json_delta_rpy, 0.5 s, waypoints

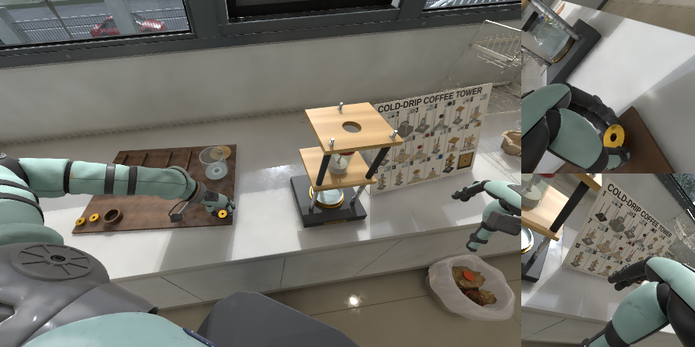R 398 -226 1053, 0 0 -100, 100 0 0, 81, tips 13 -10 103, 18 89 104, 3 90 105. L 357 283 804, 0 0 -100, -50 87 0, 21, tips 13 -21 104, 20 -55 105, 5 -55 105. Base. Head 22 45. Camera 123 31 1383, 58 27 -77, 37 -93 -4

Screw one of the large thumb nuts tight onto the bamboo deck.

{"right": {"position": {"x": -0.2, "y": 0.2, "z": 0.2}, "thumb": {"thumb_x": -0.1, "thumb_y": 0.1, "thumb_z": 0.0}}, "left": {"position": {"x": 37.6, "y": -10.4, "z": 84.8}, "rotation": {"roll": 0.1, "pitch": -0.1, "yaw": 5.7}, "grip": 0.08, "thumb": {"thumb_x": 1.0, "thumb_y": -15.0, "thumb_z": -4.0}, "index": {"index_x": -1.2, "index_y": 6.7, "index_z": -2.0}, "middle": {"middle_x": 0.0, "middle_y": 7.0, "middle_z": -3.0}}}
